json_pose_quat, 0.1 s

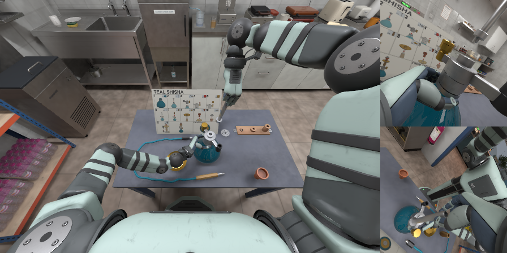R 474 -140 1128, 15 7 -99, -99 -2 -16, 3, tips 13 29 104, 13 52 105, 6 37 53, -8 36 47. L 453 -98 847, 9 -97 -22, -100 -9 0, 50, tips 14 -10 105, 18 -70 106, 4 -76 105, -10 -85 102. Base. Head 0 55. Camera 127 0 1460, 57 0 -82, 0 -100 0
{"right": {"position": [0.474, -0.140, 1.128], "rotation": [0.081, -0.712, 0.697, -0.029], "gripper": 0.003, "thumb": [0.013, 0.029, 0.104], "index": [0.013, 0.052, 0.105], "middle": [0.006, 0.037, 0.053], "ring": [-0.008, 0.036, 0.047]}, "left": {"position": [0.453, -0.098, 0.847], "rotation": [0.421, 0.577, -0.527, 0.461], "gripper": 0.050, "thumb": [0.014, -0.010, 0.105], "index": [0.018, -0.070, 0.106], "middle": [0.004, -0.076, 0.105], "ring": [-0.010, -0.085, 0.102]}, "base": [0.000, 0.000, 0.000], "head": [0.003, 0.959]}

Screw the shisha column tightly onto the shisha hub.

{"right": {"position": [0.469, -0.128, 1.129], "rotation": [0.067, -0.766, 0.639, -0.025], "gripper": 0.000, "thumb": [0.014, 0.045, 0.098], "index": [0.015, 0.036, 0.099], "middle": [0.006, 0.037, 0.054], "ring": [-0.008, 0.035, 0.047]}, "left": {"position": [0.452, -0.097, 0.846], "gripper": 0.035, "thumb": [0.011, -0.038, 0.098], "index": [0.018, -0.054, 0.104], "middle": [0.004, -0.066, 0.104], "ring": [-0.011, -0.079, 0.103]}}
